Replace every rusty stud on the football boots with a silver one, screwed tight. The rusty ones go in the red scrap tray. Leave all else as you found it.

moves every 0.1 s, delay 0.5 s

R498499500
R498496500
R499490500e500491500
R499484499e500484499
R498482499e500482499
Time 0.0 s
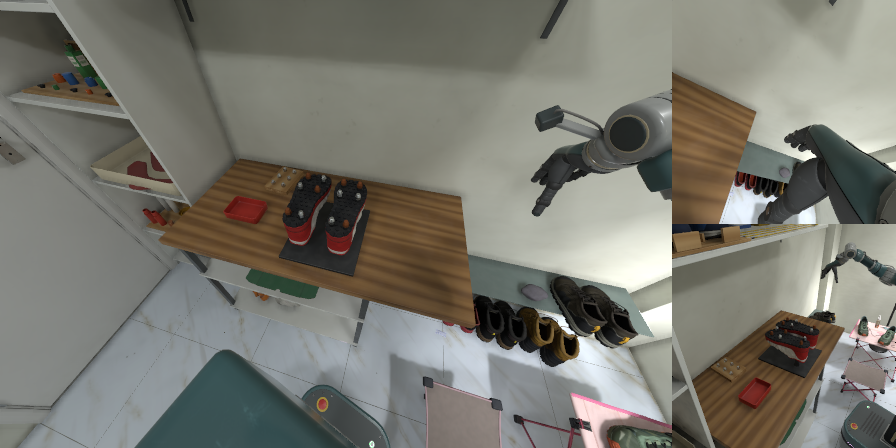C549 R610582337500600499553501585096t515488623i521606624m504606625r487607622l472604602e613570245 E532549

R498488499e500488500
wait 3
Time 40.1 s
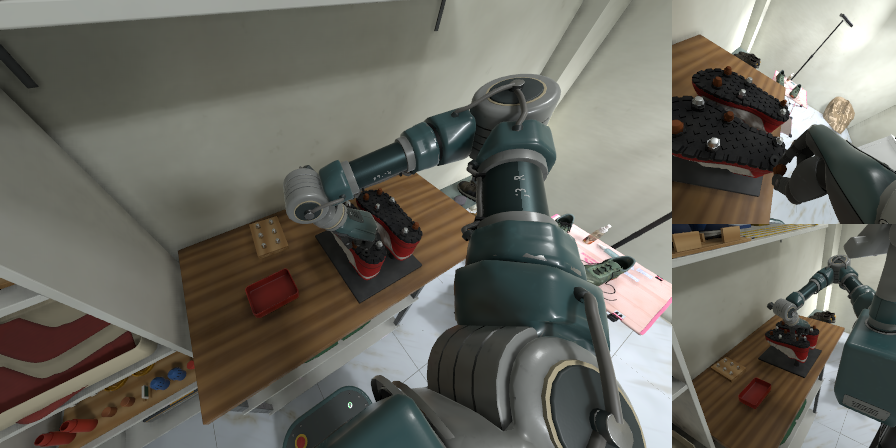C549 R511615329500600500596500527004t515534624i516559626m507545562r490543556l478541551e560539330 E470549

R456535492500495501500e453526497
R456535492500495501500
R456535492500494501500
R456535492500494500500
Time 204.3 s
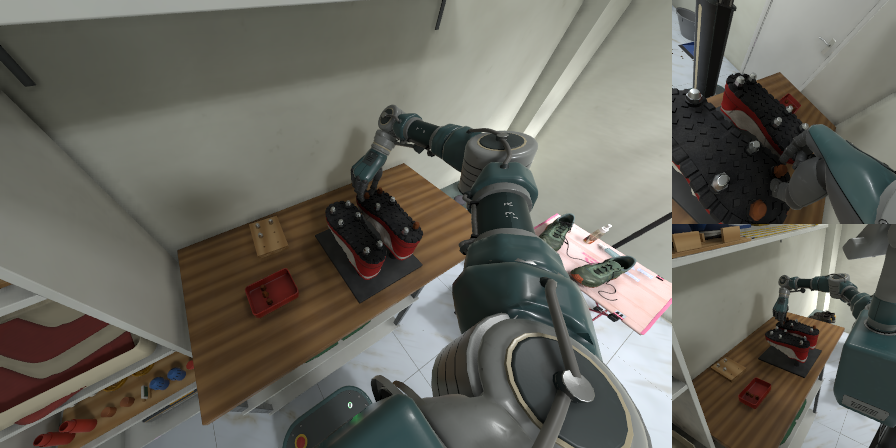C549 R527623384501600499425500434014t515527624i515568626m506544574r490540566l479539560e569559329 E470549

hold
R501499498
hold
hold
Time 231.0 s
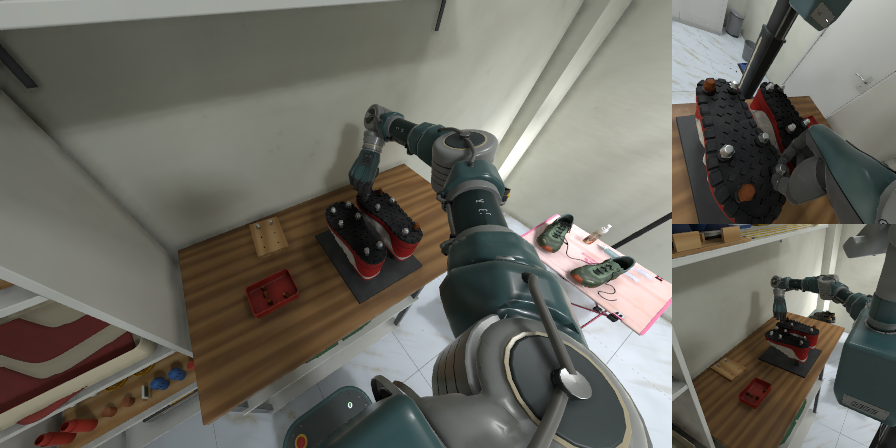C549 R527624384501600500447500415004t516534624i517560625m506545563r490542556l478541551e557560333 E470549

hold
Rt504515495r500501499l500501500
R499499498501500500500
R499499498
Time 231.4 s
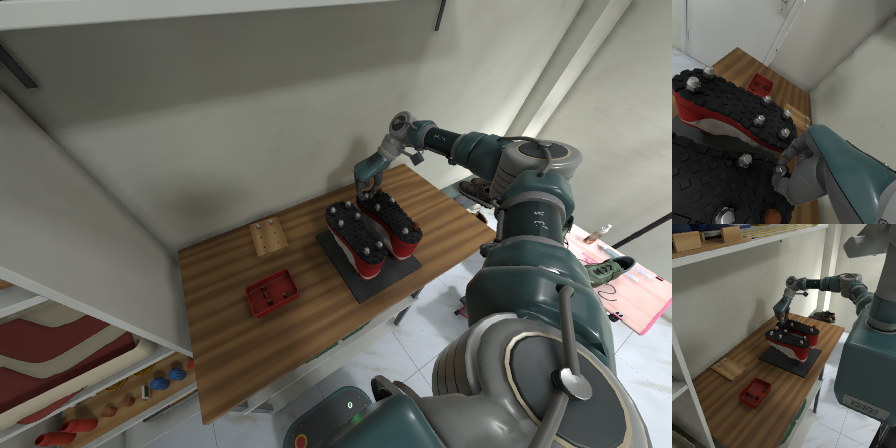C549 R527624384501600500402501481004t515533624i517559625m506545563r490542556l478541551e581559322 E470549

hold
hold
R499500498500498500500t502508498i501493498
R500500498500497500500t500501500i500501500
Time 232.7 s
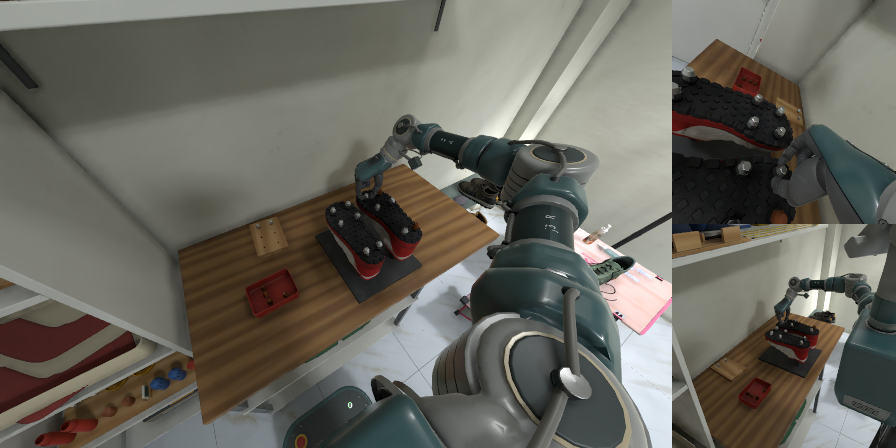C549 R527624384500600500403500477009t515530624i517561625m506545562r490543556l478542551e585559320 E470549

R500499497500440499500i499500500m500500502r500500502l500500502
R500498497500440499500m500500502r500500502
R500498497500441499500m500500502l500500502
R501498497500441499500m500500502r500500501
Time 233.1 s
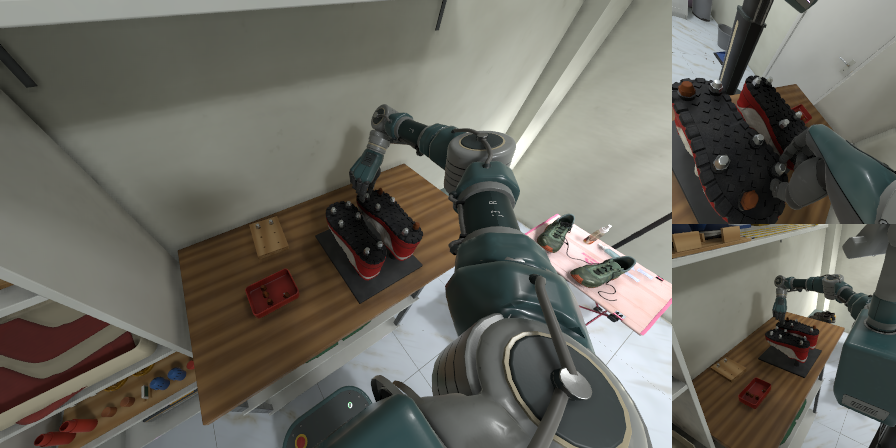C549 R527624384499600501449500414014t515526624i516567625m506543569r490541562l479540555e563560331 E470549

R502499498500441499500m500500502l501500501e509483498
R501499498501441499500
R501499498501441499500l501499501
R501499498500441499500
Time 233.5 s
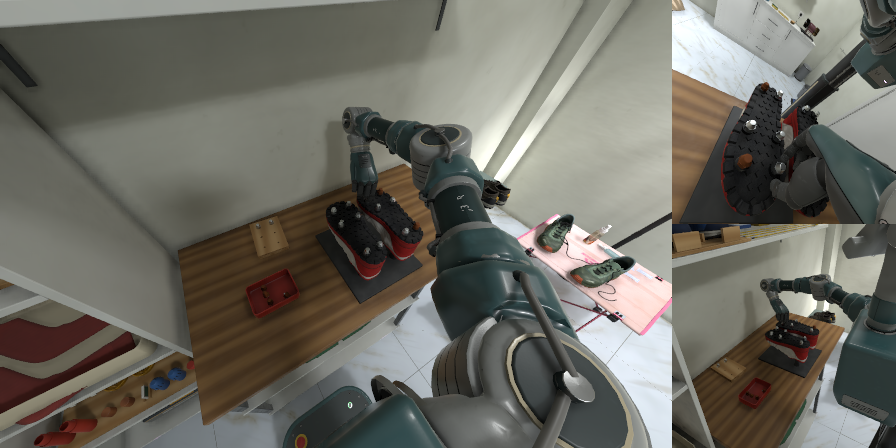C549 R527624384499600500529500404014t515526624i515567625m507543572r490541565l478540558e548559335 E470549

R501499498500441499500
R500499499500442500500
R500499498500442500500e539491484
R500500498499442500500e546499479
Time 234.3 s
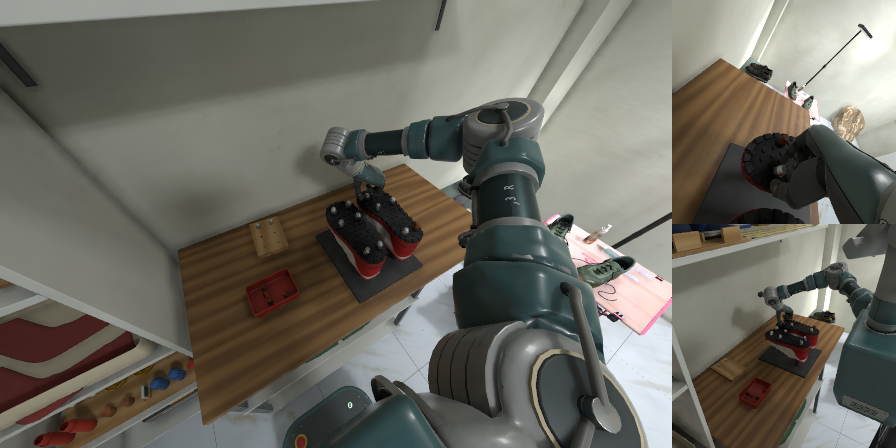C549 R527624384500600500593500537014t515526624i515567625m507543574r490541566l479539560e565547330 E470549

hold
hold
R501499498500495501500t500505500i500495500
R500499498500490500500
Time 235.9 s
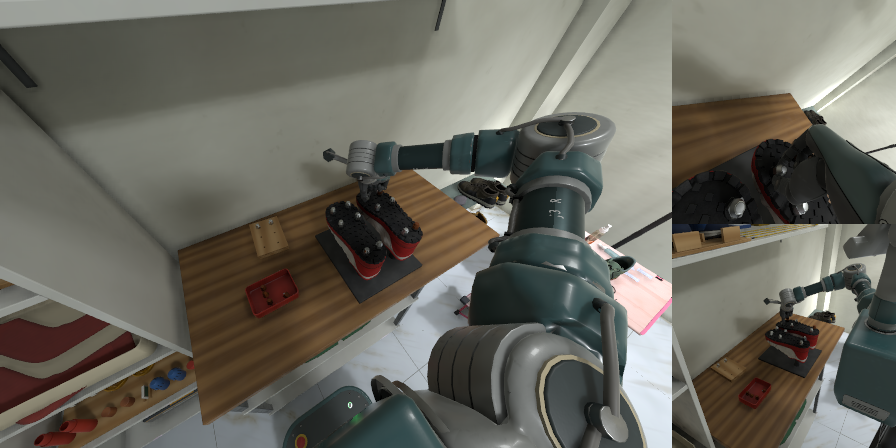C549 R527624383500600500552500586003t515533624i516558625m507544572r490540563l479539558e582548321 E470549

R498498499500556500500t507534484m500500497r500501498l500501498
R498498499500556500500
R498499498500555500500m500500497r499501498l500501498e466509509
R498498499500555500500
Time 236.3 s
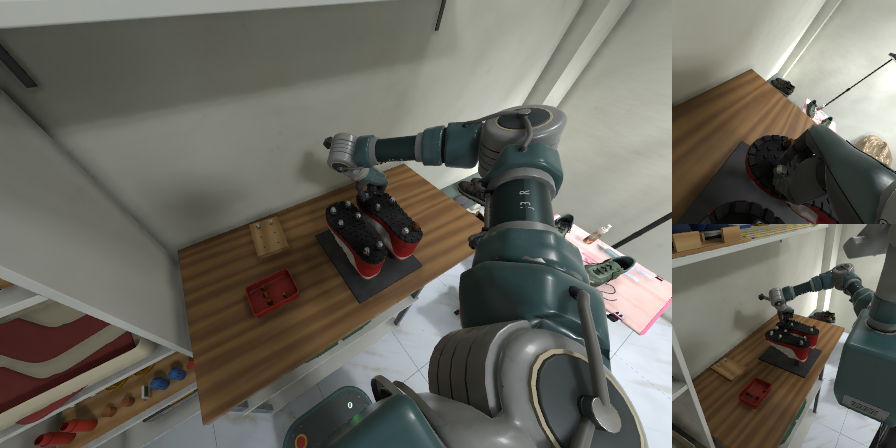C549 R527624383499600500590500545002t514534624i516559625m507544568r490540560l479539555e572548327 E470549

R498498499501555500500e473510506
R498498499501555500500t506533484m500501499r500502499l500501499
R499498499501555500500
R499498500500555501500
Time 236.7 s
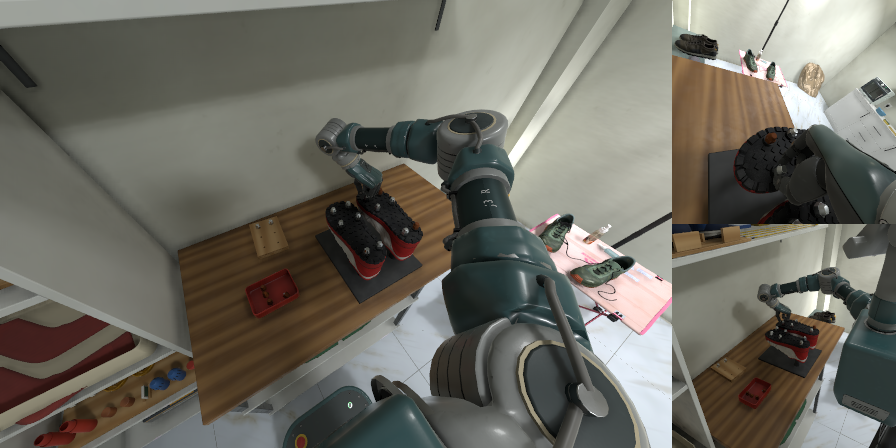C549 R527624383500600500595500469002t514534624i516559625m507544565r490541558l479540552e557552333 E470549

R499498500500555501500
R499499499501555501500
R500499499501556500500
R500499499501555500500
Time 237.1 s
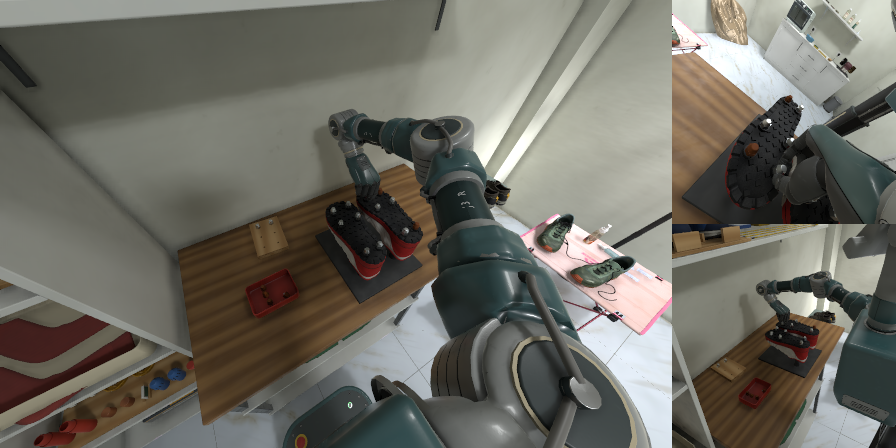C549 R527624383501600500547500412003t515535624i516559625m507545563r490542556l478542551e547556335 E470549

R500499499500549500500
R500499498501541501500
R499499498501532501500
R499499499501524500500
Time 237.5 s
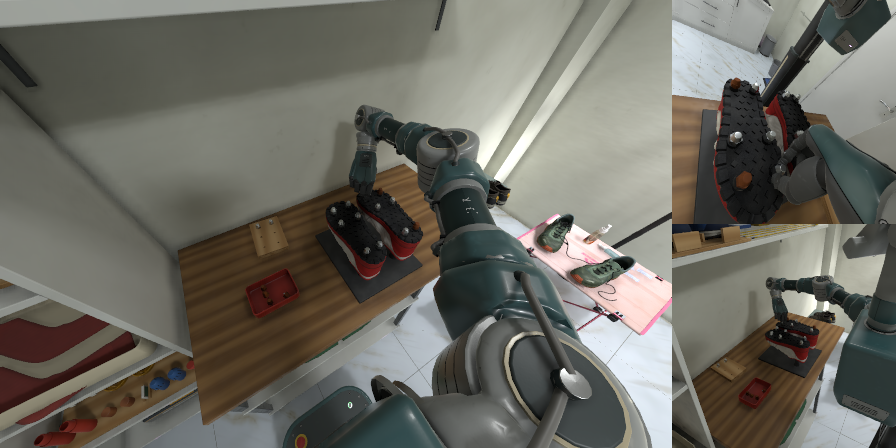C549 R527624384501600500472500404003t517534624i516559625m507545563r490543556l478542551e551561334 E470549

R499499499500518500500
R499499500500514500500
R499499500501512501500t511533483
R499499500501510500500
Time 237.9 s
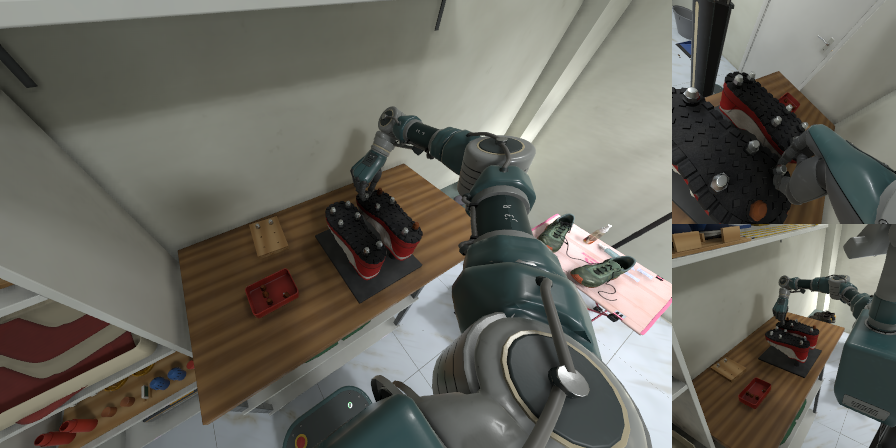C549 R527624384500600500420500440003t513534624i516559625m507545563r490543556l478542551e569561329 E470549

R499499500501508500500t513534484i506468483
R499499500501506500500
R500499500501506500500
R500499500501505500500t515535483i506470483
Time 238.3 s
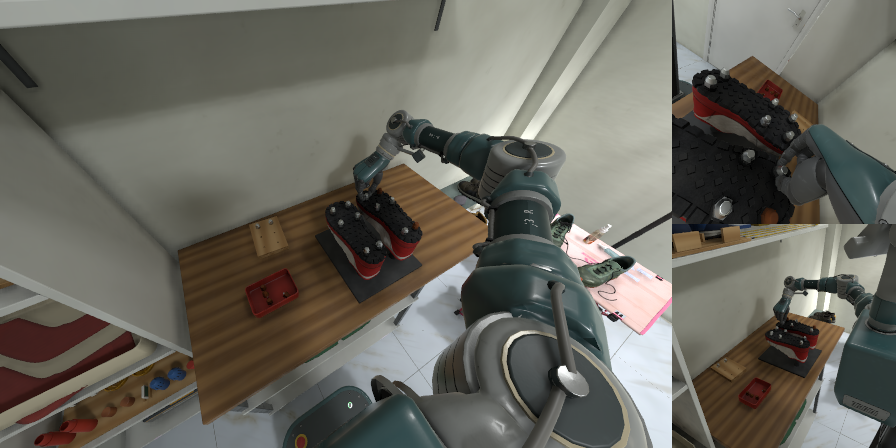C549 R527624384500600499408500461002t510534623i517558625m507545563r490543556l478542551e577560325 E470549

R500499501500504500500
R500499501500504500500
R500499500501504500500
R500499500501504499500
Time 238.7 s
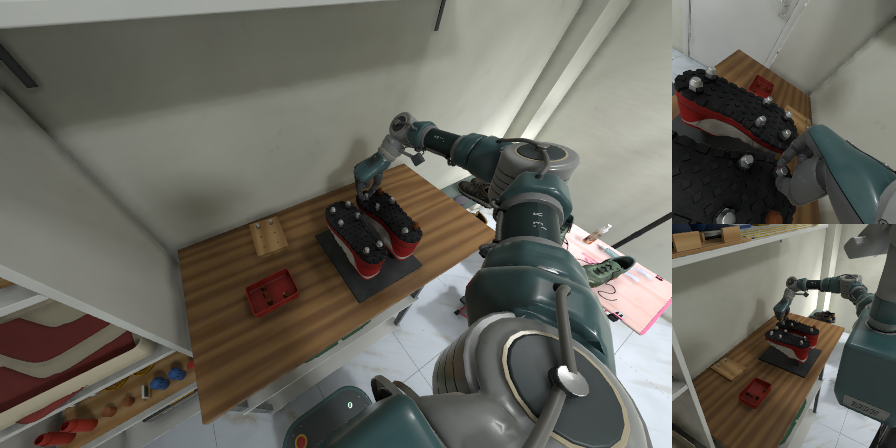C549 R527624384500600499404500471003t509534623i517557625m507545563r490543556l478542551e581560323 E470549

R500499500501503499500t516535483i506470484
R500499500501503500500
hold
R500499500
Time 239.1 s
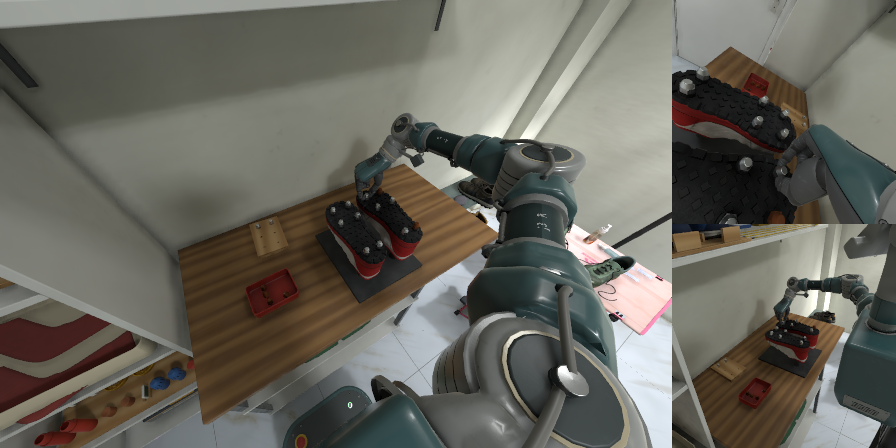C549 R527624384499600499403499477003t510533624i517557625m507545563r490543556l478542551e582560322 E470549

Rt517536482
hold
hold
R500499500500502499500
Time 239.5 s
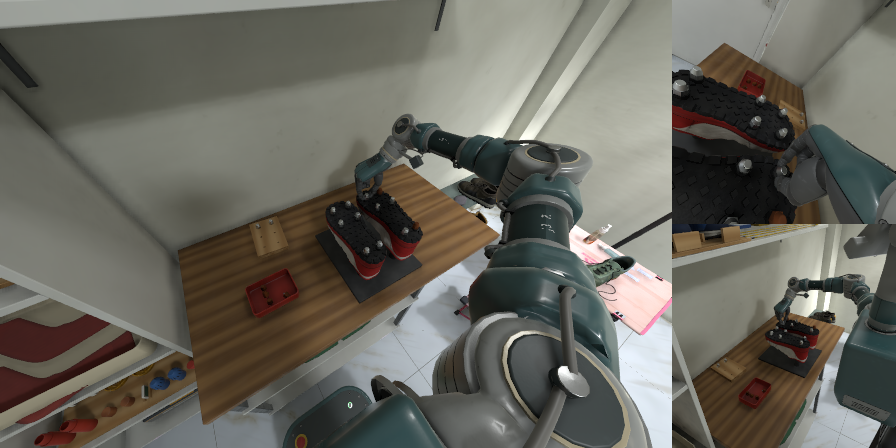C549 R527624384500600500402499481003t511533624i517557625m507545563r490543556l478542551e584560321 E470549

R500499500500505499500
R500499500500505500500
R500499500501504500500
Rt519536481i506471484
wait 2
R500499500500497500500t511520494i502484494
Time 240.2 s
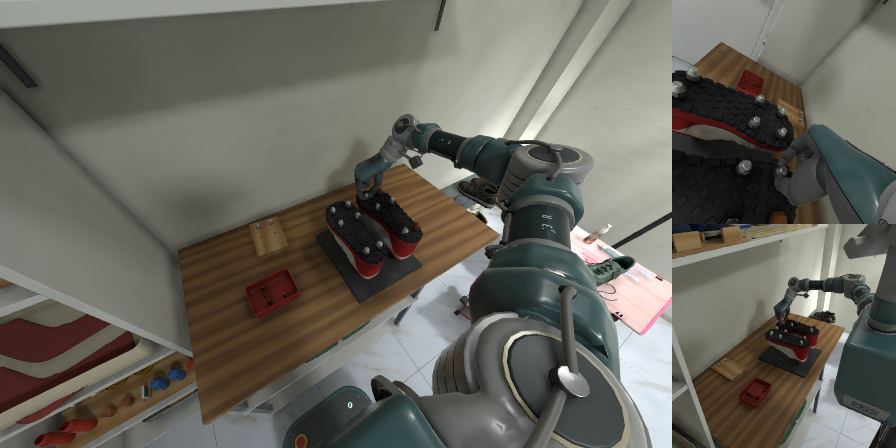C549 R527624384500600499401500484003t511533624i517557625m507545563r490543556l478542551e584559320 E470549

R500498500500493500500t500501500i500500501
R500498500501492500500t500499500i500501500
R500498499501494499500t500499499i500501499
R501497498t500499499i500501499
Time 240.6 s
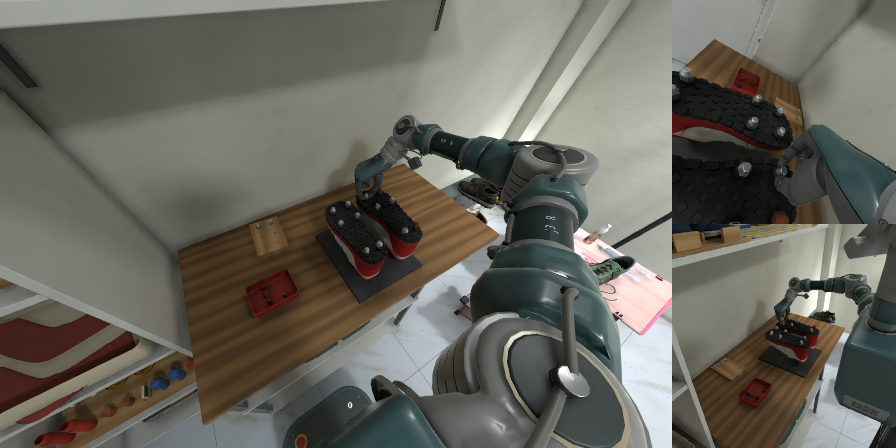C549 R527624384500600499401500487003t511533624i517557625m507545563r490543556l478542551e585559320 E470549

R501494498500497500500t500498500i500502500
R501492498500491500500t502492500i499509500m500499504r500498504l500499503
R500490498500482500500t503491501i499513500m500499506r500499504
R499489499500473500500i499508500m499500506r500498507l501498506
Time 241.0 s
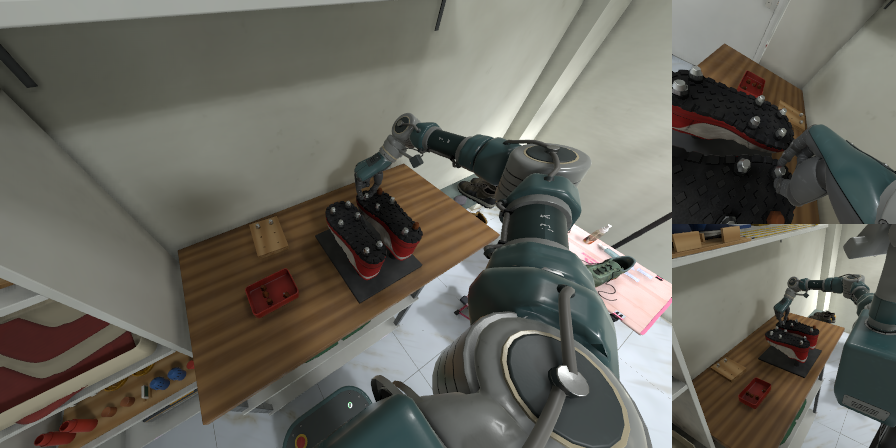C549 R527624384499600500402499479007t511531624i517560626m507545563r490543556l478542551e583560321 E470549

R499488499500466500500t502497500m499500506l500499503
R500487499500463500500m500500505r500500503l500500502
R502487499500462499500t501500500m500500502r500500502l500500502
R505489501500463499500m500500502r500500502
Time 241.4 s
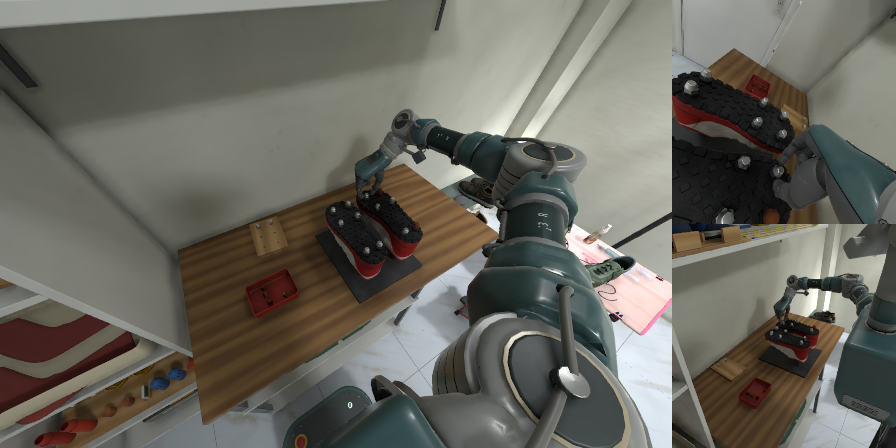C549 R527622384500600500405500470015t512526624i516566625m507544565r490542558l478541552e582559322 E470549

R507491502500463499500
R507494502500467500500r500500501l501500501
R506496501500470500500m500500501
R507498501500472499500l500500501
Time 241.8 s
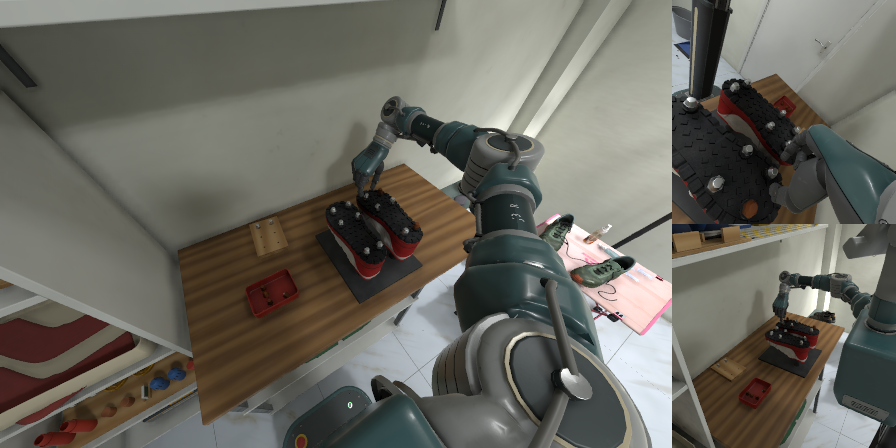C549 R527617384499600500428499431022t514521624i516572625m506544572r490541563l478540556e571559328 E470549

R508498502500471499500
R508497503501470499500l500499501
R509498503501467500500e479489502
R510501502500465500500e489493500
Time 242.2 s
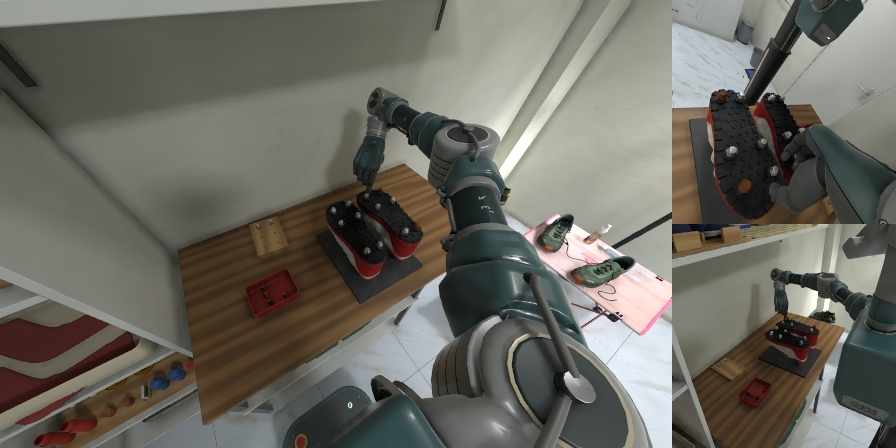C549 R530614386499600500468500405021t515522624i516572625m506544574r490541565l479540558e556558333 E470549

R511501503500463499500e499495499
R510502502500463499500e506495500
R508503502501463500500e511490499
R506505501500464500500e512488496
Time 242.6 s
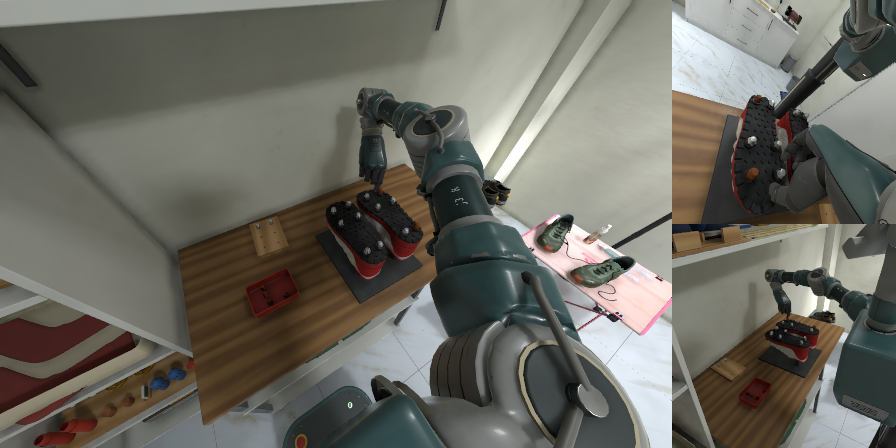C549 R533614388500600500509500400021t515522624i516572625m506544574r490541566l478539559e545552335 E470549

R503504500500468500500
R501504499500474499500
R500502498501484500500
R500501498501493500500
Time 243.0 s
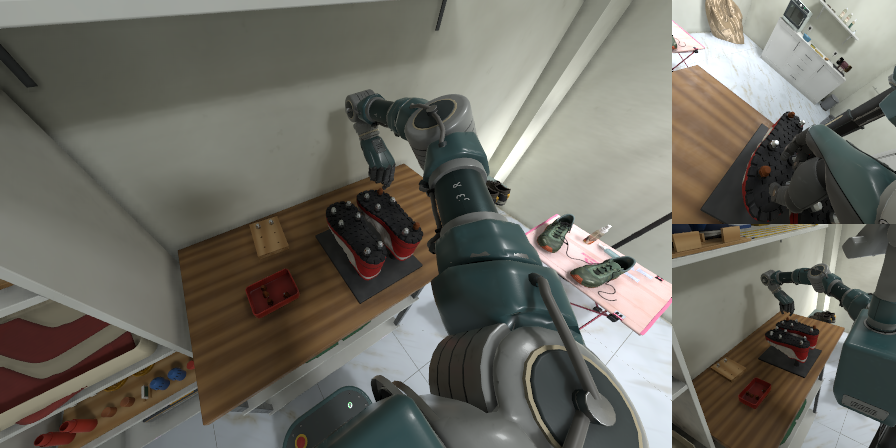C549 R537615390500600500557500418021t515522624i516572625m506544574r490541566l478539560e545548335 E470549

hold
hold
hold
hold
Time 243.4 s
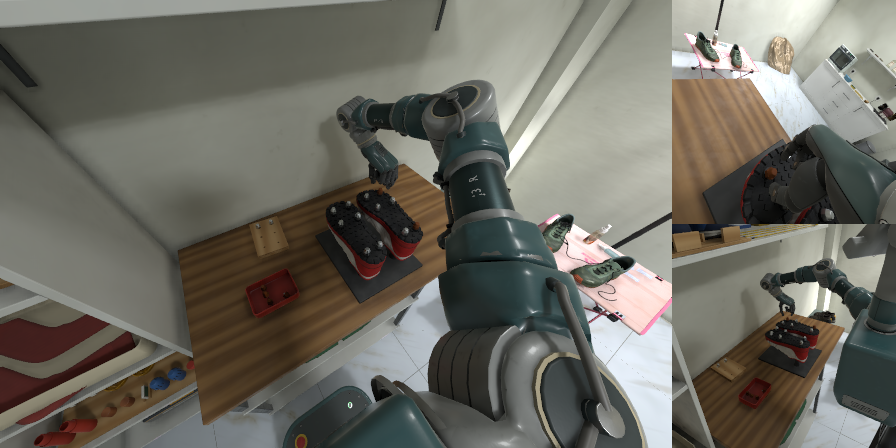C549 R538617390500600500586500448021t515522624i516572625m506544574r490541566l478539560e550543333 E470549

hold
R500499497
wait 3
R500507498t500504500i499496500
R500514498t500505500
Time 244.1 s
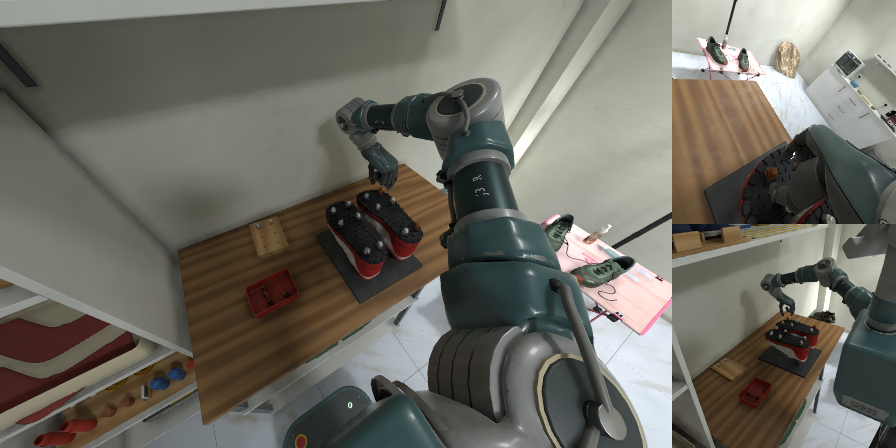C549 R539617390500600500587500451021t515522624i516572625m506544574r490541566l478539560e552542333 E470549

R500516498i500495500
R500512498t500504500i500495500
R500507498t500504500i500495500
R500503498t500504500i500495500
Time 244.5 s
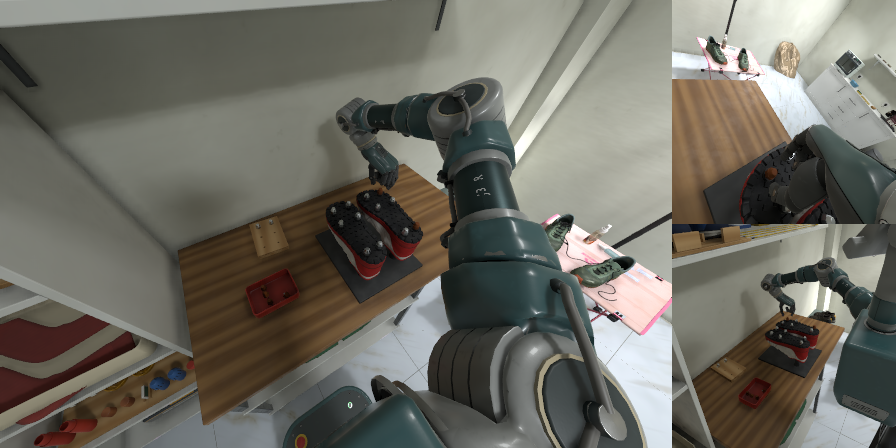C549 R539617390500600500587500451021t515522624i515572625m506544574r490541566l478539560e552542333 E470549

R500501498t500504500i500495500
Rt500504500i501495500
Rt500504500i501494500
Rt500499500i500498500
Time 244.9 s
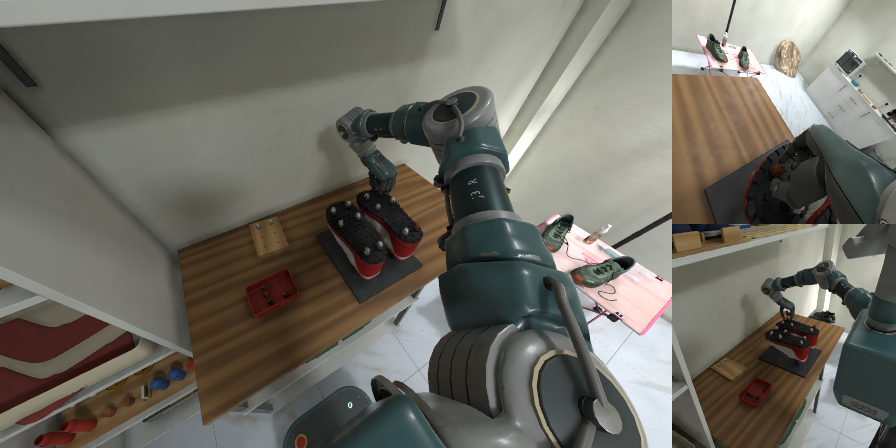C549 R539623390500600500587500451012t515527624i515566625m506544574r490541566l478539560e551545333 E470549

Rt501511496i502487495m500500499r500500499l501501499
Rt502523491i504477489m500500497r500500497l501500497
Rt504531486i506470484l501500497
Rm500500497r500500497
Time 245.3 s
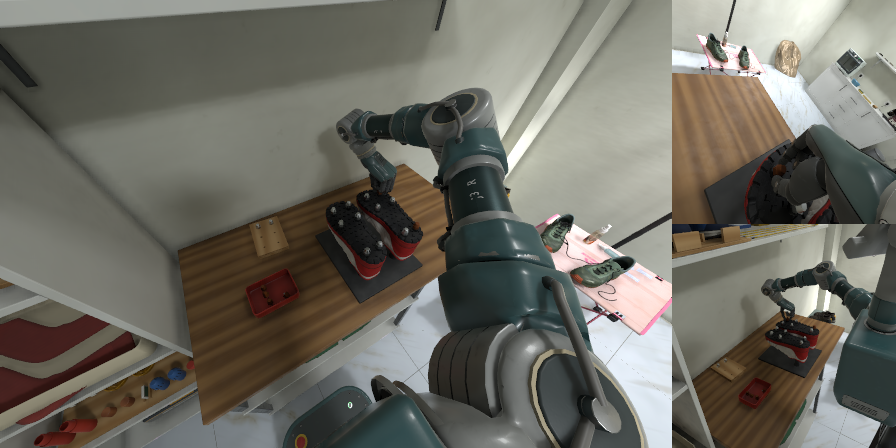C549 R539624390500600500587500451006t515532624i516561626m506544574r490541566l478539560e551546334 E470549

Rm500500497r500500497l501500497
R499499499500499500500m500500497
R499499498500493500500m500500497r500500497l500500498e505505500
R499499498500486500500m500500497l500500498
R500499498500480500500i506470485m500500497r500501497
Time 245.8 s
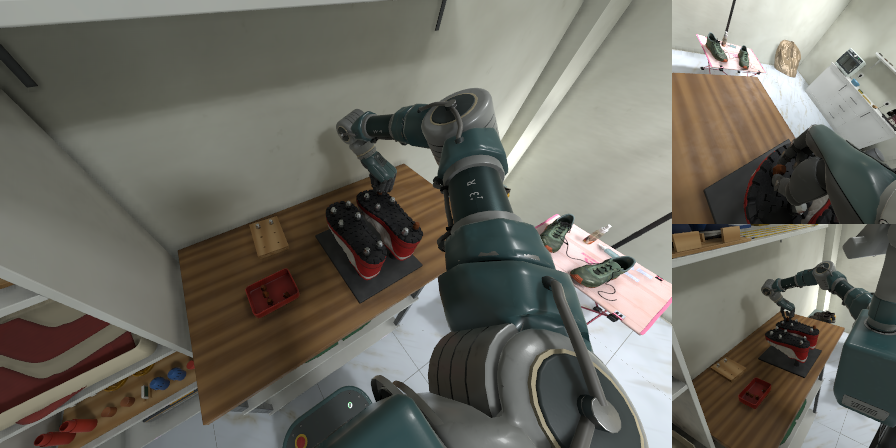C549 R539624390500600500587500451003t515534624i517559625m506544572r490540563l479539557e551546334 E470549

R500498498500477500500e515497496
R500499499500473500500t501529487m500500497l500501499e520501495
R500499499500471500500
R500499499501467500500t498528487m500501498r499501499l500501499e527503492
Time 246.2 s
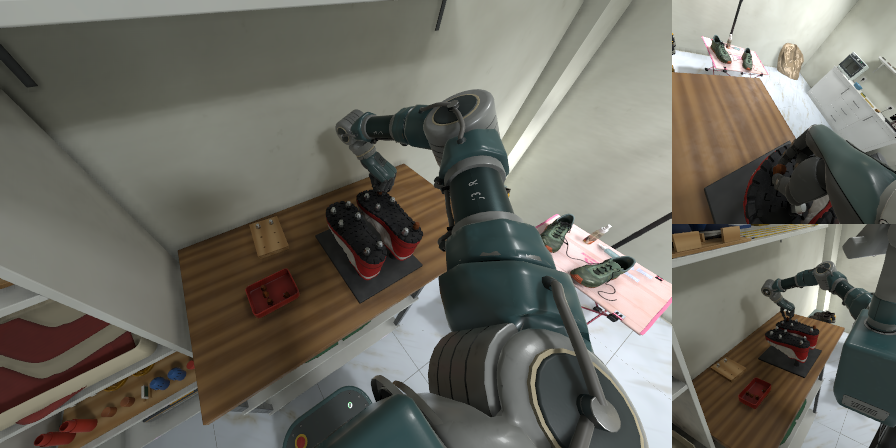C549 R539624390500600500590500456003t516534623i516559625m506544568r490540560l479539554e552546333 E470549

R501499500501464500500
R501499500500458501500t494528488l500501499e539511485
R500499501500454500500r500501499
R500499500501452500500
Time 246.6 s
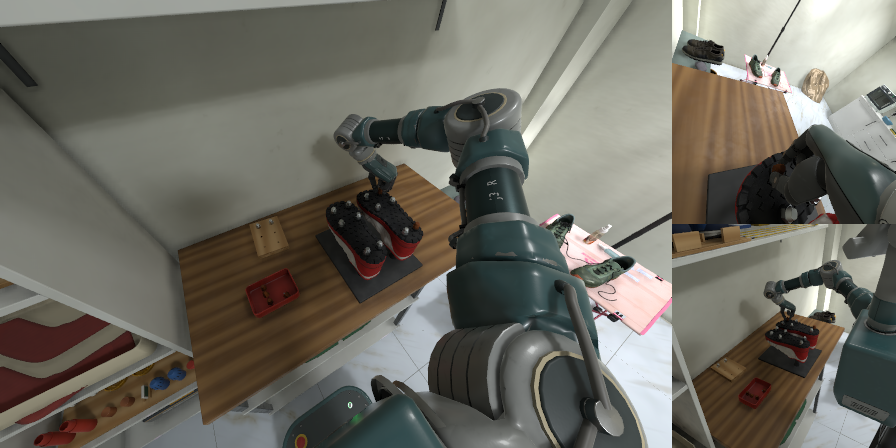C549 R539624390500600499599500483003t520534623i516559625m507544565r490541557l479539552e559545332 E470549

R500499499501452500500
R500500498500452501500
R501500497499452501500t504529487l500501500e538513472
R501500497500452500500
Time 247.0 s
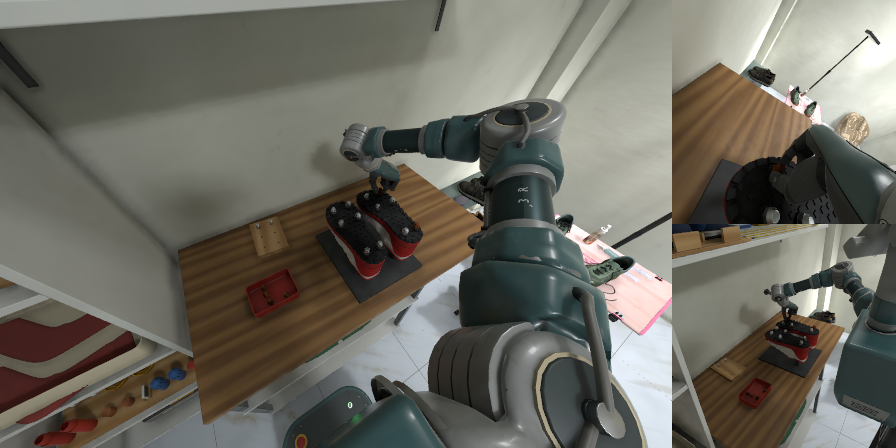C549 R539624390500600499592500540003t519534624i516559625m507545563r490542557l478541551e571546328 E470549

R501500498500455500500
R501500498500471501500
R501500498500488501500
hold
